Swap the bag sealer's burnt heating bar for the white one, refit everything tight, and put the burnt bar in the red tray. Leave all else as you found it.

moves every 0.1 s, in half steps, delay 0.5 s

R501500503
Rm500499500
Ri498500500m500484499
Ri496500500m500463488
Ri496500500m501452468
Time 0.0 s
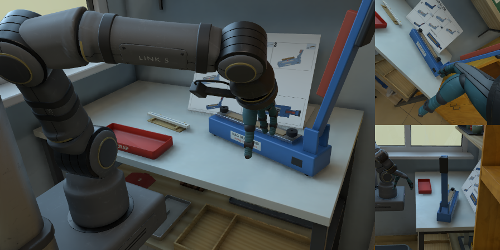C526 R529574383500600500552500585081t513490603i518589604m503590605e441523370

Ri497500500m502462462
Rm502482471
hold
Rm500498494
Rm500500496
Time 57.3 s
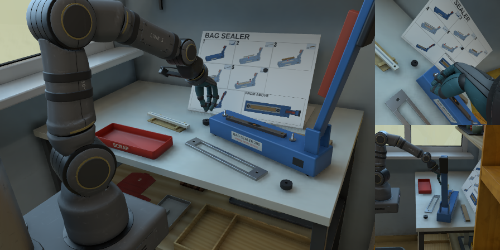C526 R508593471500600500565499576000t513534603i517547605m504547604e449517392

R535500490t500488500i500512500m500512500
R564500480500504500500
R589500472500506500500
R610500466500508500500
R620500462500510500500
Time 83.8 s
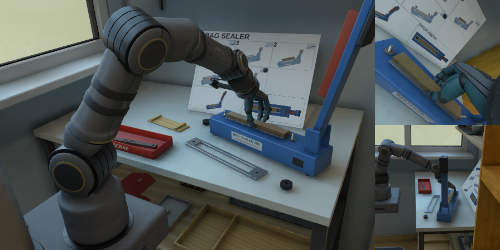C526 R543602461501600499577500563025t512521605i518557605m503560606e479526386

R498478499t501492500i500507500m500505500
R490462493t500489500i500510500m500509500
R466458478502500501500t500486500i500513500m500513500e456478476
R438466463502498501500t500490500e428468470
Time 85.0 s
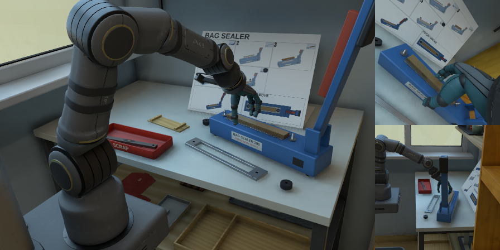C526 R532595455501600501577499564057t513505604i518574605m503575605e466520381

R493556497
R498534499
hold
hold
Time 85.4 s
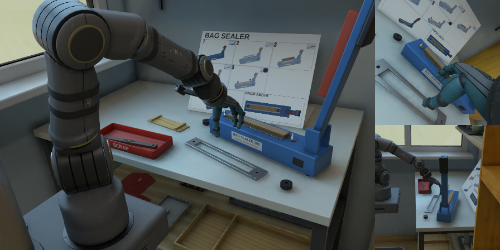C526 R519601447501600500576499565058t513504604i518574605m503575605e458519373

hold
hold
R499516502500502500500
R499532502
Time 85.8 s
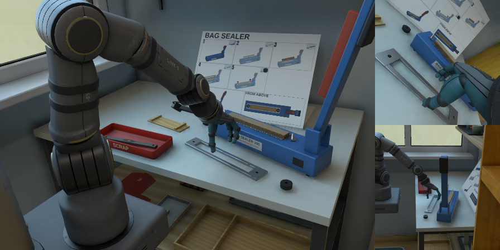C526 R517611446500600500575500566058t513504604i518574605m503575605e457518380

R499542502
R502538501t500503500i500497500m500497500
R504524502t500509500i500491500m500492500
R504514502t500504500i500495500m500494500
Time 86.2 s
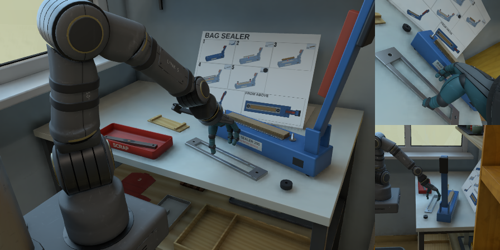C526 R517611446500600500575500566058t513504604i518574605m503575605e457518380

Rt500505500i500497500m500499500
Rt500501500i500498500m500499500
Rt500504500i500495500m500495500
Rm500495500
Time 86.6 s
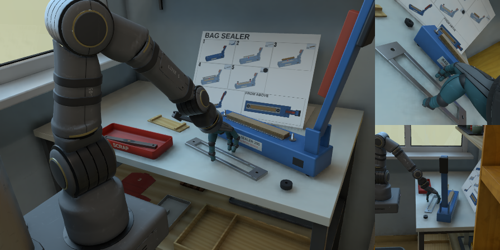C526 R517617446500600500576500565056t513505604i518573605m503574605e457517386

Rt500499500i500495500m500495500
Rt500503500i500499500m500501500
Rt500508500i500496500m500499500
Rt501514498i499494499m500498499
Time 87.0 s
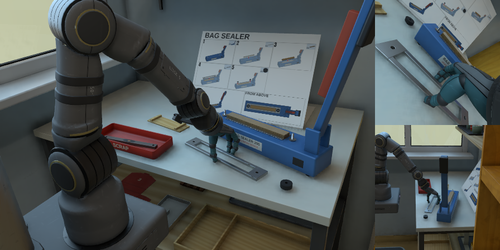C526 R517618446500600500576500565046t513510605i518567605m503568605e458518388

Rt501515498i499492499m500497499
R501500498m500496499
R501498498t501514498i500490498m500494499
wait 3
R501496503
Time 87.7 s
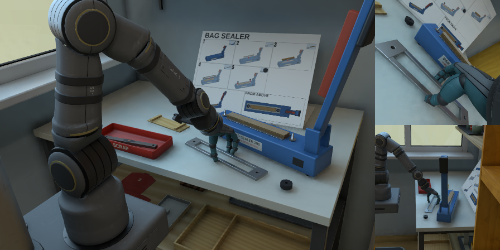C526 R517618446500600500576500565042t513512604i518566605m503566605e458518388

R502484501
R502472501
R511454505
R523432512
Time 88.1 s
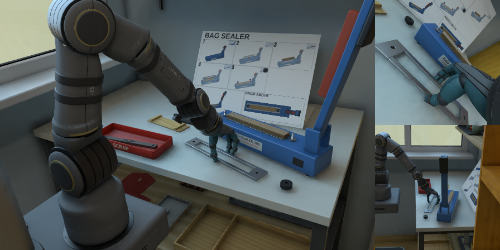C526 R517618446500600500576500565041t513512604i518565605m503566605e458518388

R541414525
R557400534
R571402543
R583412549
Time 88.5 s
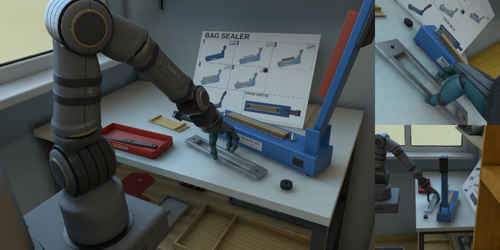C526 R517616446500600500576500565041t513512605i518565605m503566605e457517387

R590432554
R592462554
R582490548
R560514533
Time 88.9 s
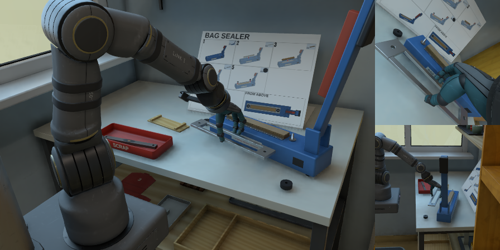C526 R524603450500600500576500565041t513512605i518565605m503566605e458518381

R535520520
R516516509
hold
hold
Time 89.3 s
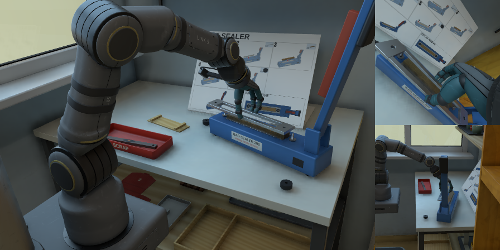C526 R537592458499600500576500565041t513512605i518565605m503566605e469521382

hold
hold
R498502499499498497500
R498504499
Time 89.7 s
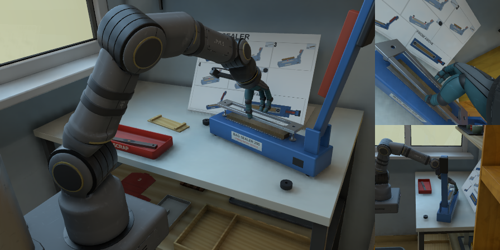C526 R543595462500600500576501565041t513512605i518565605m503566605e477525384

R498512499
R497518501
R497518501
R500514500
R500508500
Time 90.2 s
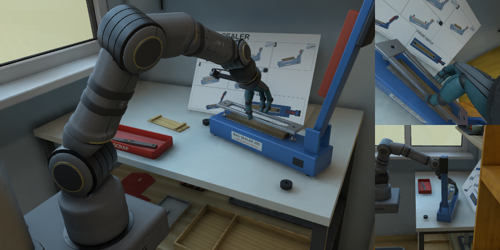C526 R543596462500600500575500566041t513512605i518565605m503566605e478525385

R500506500
hold
hold
hold
